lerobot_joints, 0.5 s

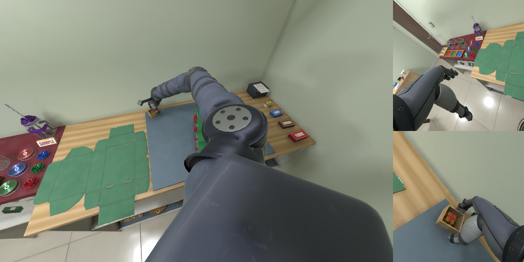R joints 71 56 -108 52 71 -25 48, 615 -570 44, 0 0 -100, 88 -47 0, 62, tips 15 8 124, 24 85 125, 7 85 125, -10 40 66, -22 39 60. L joints 112 56 -90 130 76 -86 74, 460 180 397, 0 0 -100, -100 0 0, 96, tips 15 12 123, 21 -106 124, 4 -106 125, -13 -107 122, -28 -104 102. Torso joints 818. Base. Head -66 52. Camera 80 -69 682, 24 -56 -79, -92 -40 0
{"right_j1.pos": 70.9, "right_j2.pos": 55.9, "right_j3.pos": -108.5, "right_j4.pos": 52.2, "right_j5.pos": 71.5, "right_j6.pos": -25.0, "right_j7.pos": 47.9, "right_grip.pos": 65, "right_thumb_x.pos": 15.2, "right_thumb_y.pos": 8.2, "right_thumb_z.pos": 124.5, "right_index_x.pos": 24.0, "right_index_y.pos": 85.3, "right_index_z.pos": 125.3, "right_middle_x.pos": 6.5, "right_middle_y.pos": 85.2, "right_middle_z.pos": 125.2, "right_ring_x.pos": -10.2, "right_ring_y.pos": 40.2, "right_ring_z.pos": 65.8, "right_little_x.pos": -21.6, "right_little_y.pos": 39.2, "right_little_z.pos": 59.7, "left_j1.pos": 112.1, "left_j2.pos": 55.9, "left_j3.pos": -90.2, "left_j4.pos": 129.7, "left_j5.pos": 75.5, "left_j6.pos": -85.7, "left_j7.pos": 74.4, "left_grip.pos": 100, "left_thumb_x.pos": 15.1, "left_thumb_y.pos": 12.0, "left_thumb_z.pos": 123.1, "left_index_x.pos": 21.1, "left_index_y.pos": -105.7, "left_index_z.pos": 124.2, "left_middle_x.pos": 4.0, "left_middle_y.pos": -106.2, "left_middle_z.pos": 125.3, "left_ring_x.pos": -12.5, "left_ring_y.pos": -106.9, "left_ring_z.pos": 121.5, "left_little_x.pos": -28.1, "left_little_y.pos": -104.4, "left_little_z.pos": 102.2, "t1.pos": 817.7, "forward.pos": 0.0, "left.pos": 0.0, "turn_left.pos": 0.0, "pan.pos": -66.5, "tilt.pos": 52.3}

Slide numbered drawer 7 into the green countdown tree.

{"right_j1.pos": 70.9, "right_j2.pos": 55.9, "right_j3.pos": -108.5, "right_j4.pos": 52.2, "right_j5.pos": 71.5, "right_j6.pos": -25.0, "right_j7.pos": 47.9, "right_grip.pos": 32, "right_thumb_x.pos": 16.6, "right_thumb_y.pos": 37.8, "right_thumb_z.pos": 119.7, "right_index_x.pos": 22.6, "right_index_y.pos": 68.0, "right_index_z.pos": 124.0, "right_middle_x.pos": 6.1, "right_middle_y.pos": 68.6, "right_middle_z.pos": 122.6, "right_ring_x.pos": -10.2, "right_ring_y.pos": 40.2, "right_ring_z.pos": 62.8, "right_little_x.pos": -20.6, "right_little_y.pos": 39.2, "right_little_z.pos": 56.7, "left_j1.pos": 112.1, "left_j2.pos": 55.9, "left_j3.pos": -90.2, "left_j4.pos": 129.7, "left_j5.pos": 75.5, "left_j6.pos": -85.7, "left_j7.pos": 74.4, "left_grip.pos": 100, "left_thumb_x.pos": 15.1, "left_thumb_y.pos": 12.0, "left_thumb_z.pos": 123.1, "left_index_x.pos": 21.1, "left_index_y.pos": -105.7, "left_index_z.pos": 124.2, "left_middle_x.pos": 4.0, "left_middle_y.pos": -106.2, "left_middle_z.pos": 125.3, "left_ring_x.pos": -12.5, "left_ring_y.pos": -106.9, "left_ring_z.pos": 121.5, "left_little_x.pos": -28.1, "left_little_y.pos": -104.4, "left_little_z.pos": 102.2, "t1.pos": 817.7, "forward.pos": 0.0, "left.pos": 0.0, "turn_left.pos": 0.0, "pan.pos": -66.4, "tilt.pos": 52.3}
